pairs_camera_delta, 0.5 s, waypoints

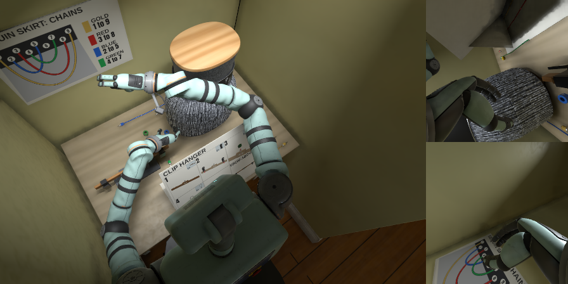R -311 -169 794, -87 -4 50, -49 -6 -87, 28, tips 12 19 104, 18 60 105, 3 60 106. L -185 -47 1101, -16 -52 84, -99 5 -16, 43, tips 12 -11 105, 18 -67 105, 3 -67 105. Base. Camera 1890, 9 -41 -91

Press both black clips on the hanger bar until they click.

R: position x=+1 y=+1 z=-1 thumb thumb_x=+0 thumb_y=+0 thumb_z=+0 index index_x=+0 index_y=+0 index_z=+0 middle middle_x=+0 middle_y=+0 middle_z=+0 | L: position x=+1 y=+0 z=-1 thumb thumb_x=+1 thumb_y=+0 thumb_z=+0 | base forward=-21 left=-40 turn_left=+9.2
